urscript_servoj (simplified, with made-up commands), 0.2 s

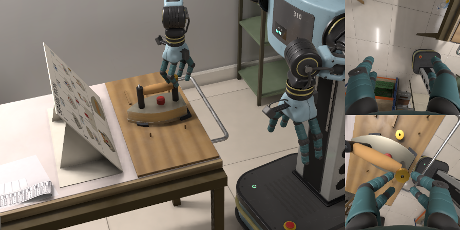R joints 99 45 -97 109 -84 88 47, 444 -148 151, 0 0 -100, -95 -30 0, 33, tips 18 -25 131, 19 25 131, -19 24 131, -19 -24 131. L joints 149 76 -130 102 106 -105 113, 412 410 277, 0 0 -100, 0 -100 0, 112, tips 19 66 131, 19 -66 131, -19 -66 131, -19 66 131. Torso joints 581. Base. Camera 1034 1129 1057, -32 -73 -60, -90 44 -6
right: servoj([1.7348, 0.7803, -1.6868, 1.9029, -1.4638, 1.5340, 0.8126])
right: rq_move(180)
right: set_thumb([0.018, -0.025, 0.131])
right: set_index([0.019, 0.025, 0.131])
right: set_middle([-0.019, 0.024, 0.131])
right: set_ring([-0.019, -0.024, 0.131])
left: servoj([2.5975, 1.3313, -2.2678, 1.7738, 1.8445, -1.8314, 1.9684])
left: rq_move(0)
left: set_thumb([0.019, 0.066, 0.131])
left: set_index([0.019, -0.066, 0.131])
left: set_middle([-0.019, -0.066, 0.131])
left: set_ring([-0.019, 0.066, 0.131])
set_torso([0.581])
set_base([0.000, 0.000, 0.0000])

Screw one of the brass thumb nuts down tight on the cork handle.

right: servoj([1.7272, 0.8230, -1.6750, 1.9548, -1.4724, 1.5421, 0.1257])
right: set_thumb([0.018, -0.024, 0.131])
right: set_index([0.019, 0.024, 0.131])
right: set_middle([-0.019, 0.023, 0.131])
right: set_ring([-0.019, -0.025, 0.131])
set_base([0.000, 0.000, 0.0002])
